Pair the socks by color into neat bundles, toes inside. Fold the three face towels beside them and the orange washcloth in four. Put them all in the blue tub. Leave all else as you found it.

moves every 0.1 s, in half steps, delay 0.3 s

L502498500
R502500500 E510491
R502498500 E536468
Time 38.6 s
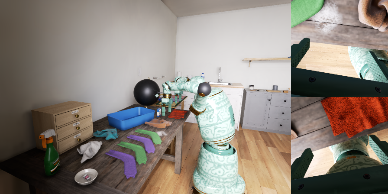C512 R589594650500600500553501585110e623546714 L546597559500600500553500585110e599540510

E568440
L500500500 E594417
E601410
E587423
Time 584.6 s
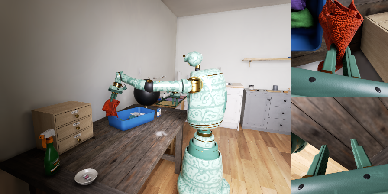C512 R583604664500600500453500588044e628560720 L434576574468594488433469432013e512539544

hold
hold
hold
hold
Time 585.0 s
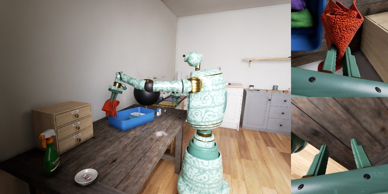C512 R583604664500600500453500588044e628560720 L434576574468594488433469432013e512539544

hold
hold
hold
hold
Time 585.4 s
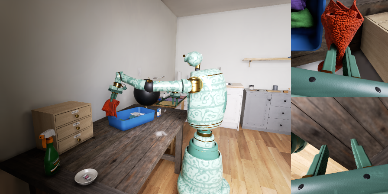C512 R583604664500600500453500588044e628560720 L434576574468594488433469432013e512539544

hold
hold
hold
hold
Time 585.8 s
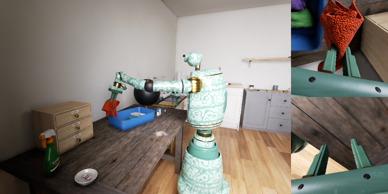C512 R583604664500600500453500588044e628560720 L434576574468594488433469432013e512539544

hold
hold
L488506493
L478518486498500501500
L480530490
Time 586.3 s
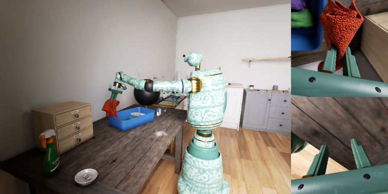C512 R583604664500600500453500588044e628560720 L434576574468594488433469432013e512539544

L489538496497502504500
L501552506
L510562515497500504500
L518552523
